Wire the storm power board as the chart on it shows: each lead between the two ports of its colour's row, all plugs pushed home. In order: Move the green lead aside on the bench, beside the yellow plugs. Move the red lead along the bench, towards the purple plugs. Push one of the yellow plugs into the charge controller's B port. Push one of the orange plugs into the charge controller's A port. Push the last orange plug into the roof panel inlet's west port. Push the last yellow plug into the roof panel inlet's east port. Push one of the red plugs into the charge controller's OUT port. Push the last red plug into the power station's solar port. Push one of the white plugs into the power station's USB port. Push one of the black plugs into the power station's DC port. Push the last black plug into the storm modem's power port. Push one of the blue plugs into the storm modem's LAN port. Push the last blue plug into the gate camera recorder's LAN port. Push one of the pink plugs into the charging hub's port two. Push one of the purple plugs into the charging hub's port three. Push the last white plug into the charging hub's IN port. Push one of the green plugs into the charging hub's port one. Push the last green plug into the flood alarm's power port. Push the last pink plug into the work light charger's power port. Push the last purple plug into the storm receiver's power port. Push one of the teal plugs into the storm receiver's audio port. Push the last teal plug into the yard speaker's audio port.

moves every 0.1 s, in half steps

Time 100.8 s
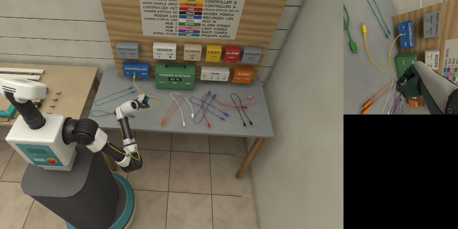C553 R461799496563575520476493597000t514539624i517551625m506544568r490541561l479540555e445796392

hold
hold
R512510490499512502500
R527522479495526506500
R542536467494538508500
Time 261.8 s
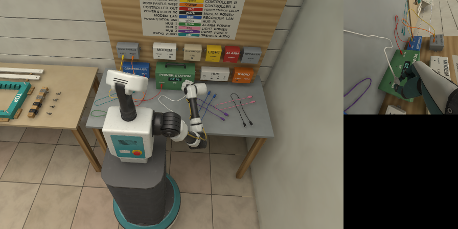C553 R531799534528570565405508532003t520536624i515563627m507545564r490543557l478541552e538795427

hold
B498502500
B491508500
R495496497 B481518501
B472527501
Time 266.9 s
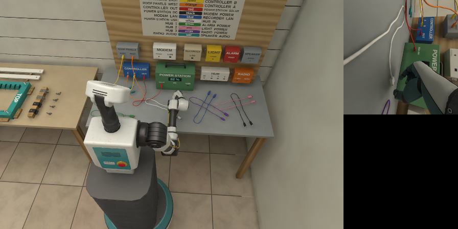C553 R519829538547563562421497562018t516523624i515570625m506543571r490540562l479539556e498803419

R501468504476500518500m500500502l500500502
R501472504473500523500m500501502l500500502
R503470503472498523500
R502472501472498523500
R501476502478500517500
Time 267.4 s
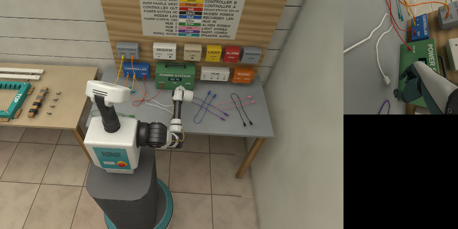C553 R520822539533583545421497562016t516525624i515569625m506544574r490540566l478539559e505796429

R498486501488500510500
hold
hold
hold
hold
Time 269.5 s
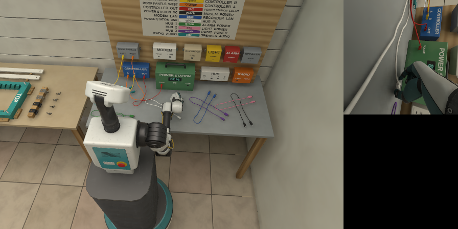C553 R517834538555563555431498572016t513525624i515569625m506544574r490540566l478539559e489804419

hold
Rt502505500
Rt502505500i501493500
Rt502505500i501493500
Ri501492500
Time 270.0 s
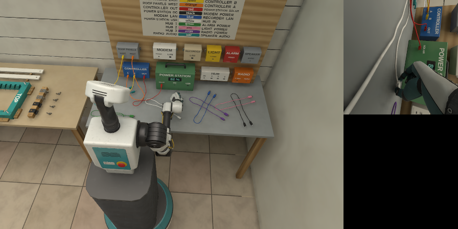C553 R517834538555562555431497572007t514531624i515563626m506544574r490540566l478539559e489804419

Rt501505500i501491499
Rt501503499i501493498
Rt502510497i502487495m500500498r500500498l501500499
Rt502516494i503482492m500500497r500500497l501500497
Rt503518494i504481493m500500497
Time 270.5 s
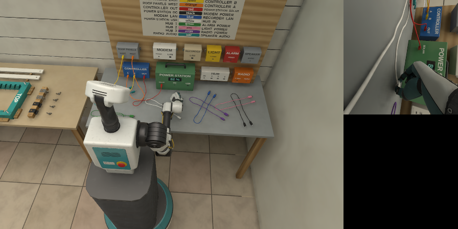C553 R517834538555562555431497572004t514533624i516559626m506544573r490540565l479539558e489804419

Rm500500497r500500497l501500497
Ri503481493m500500497r500500497l500500498
Rm500500497l500500498
Rm500500497r500500497l500500498
hold
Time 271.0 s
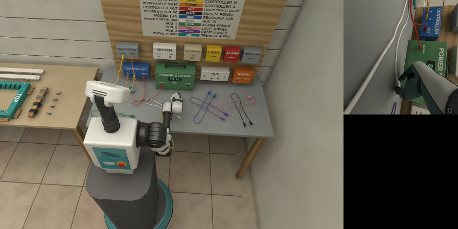C553 R517834538555562555431497572003t514533624i515559626m506544568r490540560l479539554e489804418

R499500496m500500497r500501497l500501498
R499494496
R499484498
R502474501t502515495i503484494m500500497r499501498l500501499
R506468506t502509498i502489497
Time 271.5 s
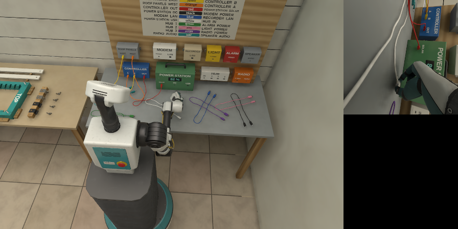C553 R517832538555563555431498572004t514533624i516559626m506544565r490541557l478541552e489804419

R509466510t501508498i501491497m500501498r500501499l500501499
R512462513r500502499
R507474510
R503486503r500501500
hold
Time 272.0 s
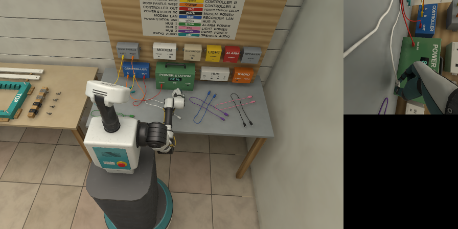C553 R520826540555563555431498572005t515532624i516559626m506545563r490543556l478542551e492803422

hold
hold
R499470490500496500500
R499442477501490498500
R498418459501480498500t501510497i502490497
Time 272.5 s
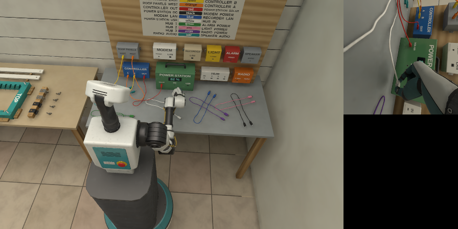C553 R520821539554562557429498570005t515532624i516559626m506545563r490543556l478542551e494803420

R495416443501470498500t501512496i502488496
R491414436501464498500t501513496i502486496
R484422434499462496500t501515496i502485495
R479438439497464497500t502516495i503483494
R478454448497470497500t502518494i503481493
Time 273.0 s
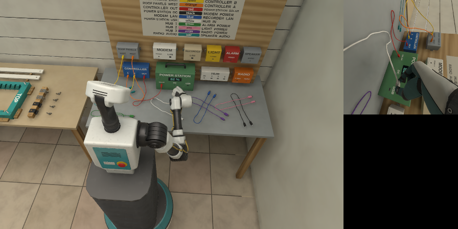C553 R517803526540561569413500550004t514533624i515559626m506545563r490543556l478542551e512801409

R484474469497482497500
R490488488
Rt502515495i503484494r499500499
Rt501509497i502489496
Rt501508498i502491497
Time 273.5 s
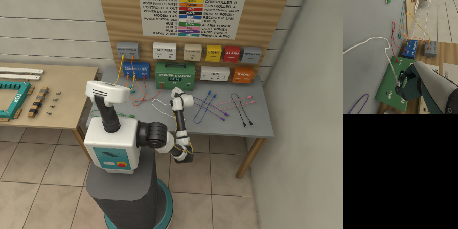C553 R514799521533561572409502540004t514533624i516559626m506545563r490543556l478542551e517799406

hold
Rr500500501
hold
hold
B506493500
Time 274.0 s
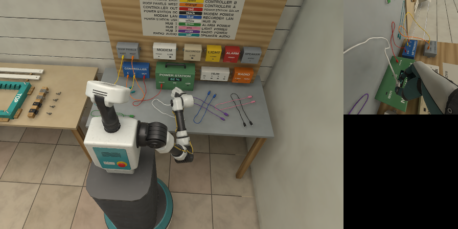C553 R515799521533561572409502540005t514532624i516559626m506545563r490543557l478542551e517799406

B517482500
B527471500
B531466500
B529468500
B521478500
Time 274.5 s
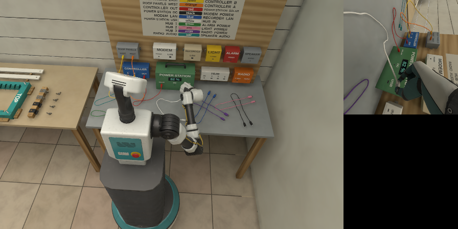C553 R529800533533562571409502540005t514532624i516559626m506545563r490543557l478542551e531799418

hold
hold
hold
hold
hold
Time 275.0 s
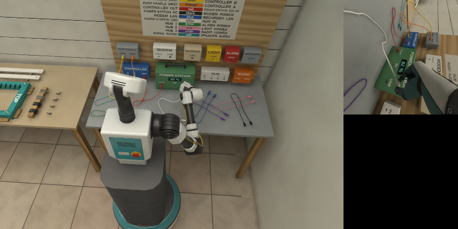C553 R529798533533561572409502540005t514532624i516559626m506545563r490543557l478542551e533799420

hold
hold
Rt502509497
hold
hold
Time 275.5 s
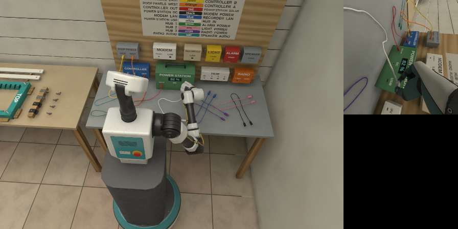C553 R531799534533561572409502540005t515532624i516559626m506545563r490543557l478542551e533799420

hold
hold
hold
hold
hold
hold
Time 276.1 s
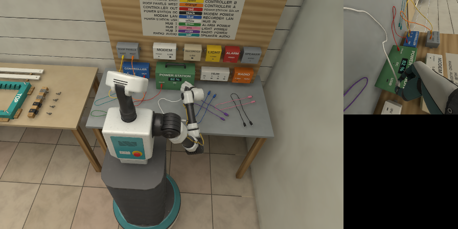C553 R531799534533561572409502540005t515532624i516559626m506545563r490543557l478542551e533799420

R496520507498486499500
R496544516496470499500
R500568521497458503500t502510497
R506574525497454505500t502512497i501489497r500500499
R510568539500460506500t502514496i501487496
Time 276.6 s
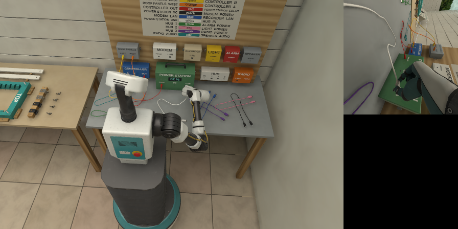C553 R530813539511564576401501513004t516533624i516560626m506545563r490543556l478542551e539795423

R508550554502470506500t502515496i502485495
R501532558501484504500t502516495i503482494
R495516554501492502500t501517494i503481493r500501500
R493504533
hold
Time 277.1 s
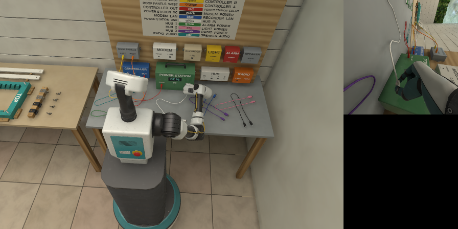C553 R530820551500563578400498502004t515534624i515560626m506545563r490543556l478542551e535792439

Rt501512496i502486495
Rt501507498i502490497
hold
Ri501491497
Rt500509498i501491497
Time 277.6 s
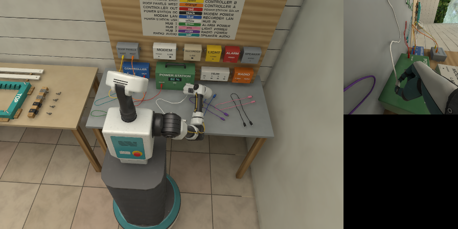C553 R530820551501563578400499502005t515532624i515560626m506545563r490543556l478542551e535792439

hold
hold
R497496505496504499500
R495498512493506496500
R495496516493506498500
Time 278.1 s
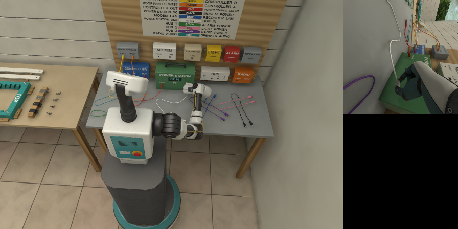C553 R530820552503565576400499504005t515532624i516560626m506545563r490543556l478542551e533792441

R495496512
R498496507
R499496502
hold
hold
hold
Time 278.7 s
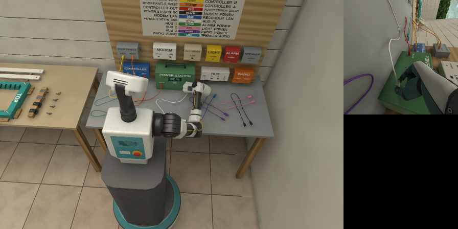C553 R530820554504566575400500505005t515532624i516560626m506545563r490543556l478542551e532791443

R501496496501494504500
R505496494501488510500
R508496498
R504496505
R498496507501500502500
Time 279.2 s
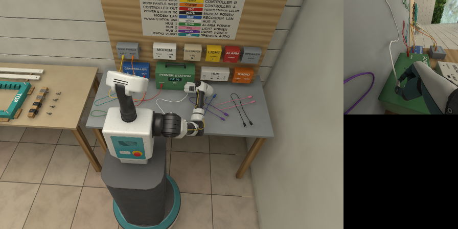C553 R531820554497566575400495500005t515532624i515560626m506545563r490543556l478542551e534789445

R496496507
R498496507500498500500
R500496508500496500500
R500496508498494501500
R500494508
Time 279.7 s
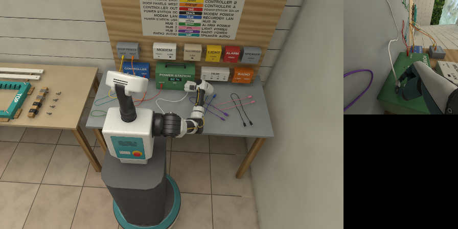C553 R531820557494566575400494498005t515532624i516560626m506545563r490543556l478542551e534787448

R500494506499498498500t500511497i502489497
Rt499513496i502488496
Rt499514495i502486495
Rt500516495i502484495
Rt501517494i503482494
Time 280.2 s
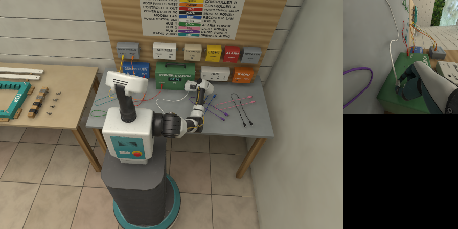C553 R531820557494566574400495497004t515533624i516560626m506545563r490543556l478542551e533786449

R497498505t502525490i505474489
R498498507500498500500t503531486i506468484
R497498511i506467483
R498496515500498500500t503531486
R498496520
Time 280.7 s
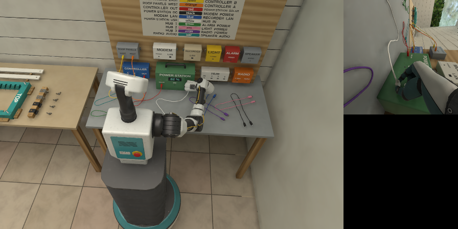C553 R532820558493567574400494495003t515534624i517559626m506545563r490543556l478542551e533785451

R498496521502498499500
R498496520
hold
R498498513
hold
